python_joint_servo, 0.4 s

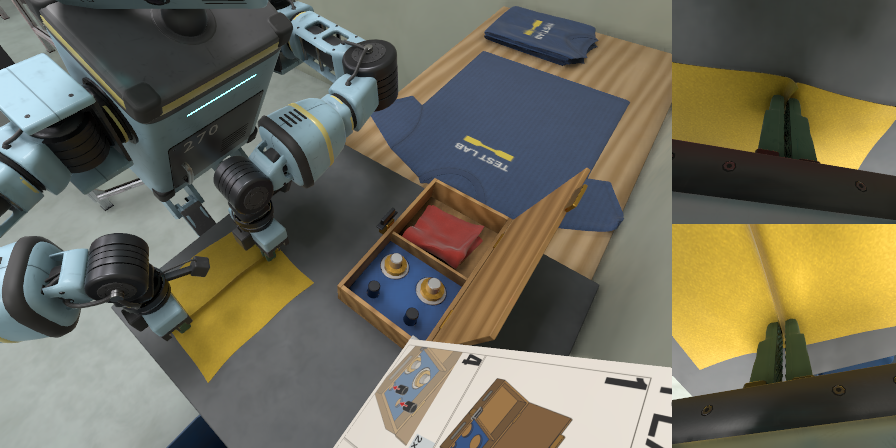R joints 107 79 -80 136 86 -90 -27, 359 -333 863, 1 0 -100, 99 -10 1, 5. L joints 125 -8 -98 92 -85 82 4, 376 -130 863, 0 0 -100, 100 -10 0, 3. Torso joints 359. Base. Camera 718 -310 1464, -38 44 -81, 77 63 -2
right.servo_j([1.873, 1.377, -1.395, 2.370, 1.497, -1.567, -0.478])
right.gripper.move(0.005)
left.servo_j([2.187, -0.146, -1.703, 1.599, -1.489, 1.428, 0.063])
left.gripper.move(0.003)
torso.move(0.359)
base.move(0.000, 0.000, 0.000)

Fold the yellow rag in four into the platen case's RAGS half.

right.servo_j([1.976, 1.364, -1.281, 2.359, 1.664, -1.707, -0.469])
right.gripper.move(0.000)
left.servo_j([2.270, -0.135, -1.607, 1.593, -1.403, 1.513, 0.049])
left.gripper.move(0.000)
